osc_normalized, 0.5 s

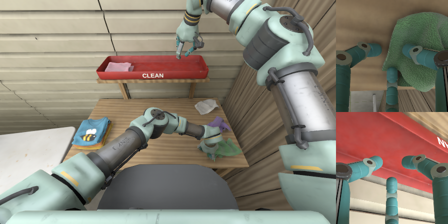R 704 -72 475, 37 12 -92, -3 99 11, 32, tips 0 -24 147, 21 12 147, -21 12 146. L 389 -249 19, 9 -20 -97, 70 -69 21, 37, tips 0 26 146, 22 -13 146, -25 -14 147. Base. Head 0 48. Camera 106 -2 700, 67 0 -75, 0 -100 0

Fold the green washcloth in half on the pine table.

[0.000, 0.000, 0.000, 0.000, 0.000, 0.000, 0.55, 0.000, 0.000, 0.000, 0.000, 0.000, 0.000, 0.000, 0.000, 0.000, 0.002, 0.001, -0.012, 0.000, 0.000, 0.000, 0.56, 0.000, 0.006, 0.004, 0.009, -0.001, 0.003, -0.003, 0.000, 0.005, 0.000, 0.000, 0.000, 0.000, 0.000]
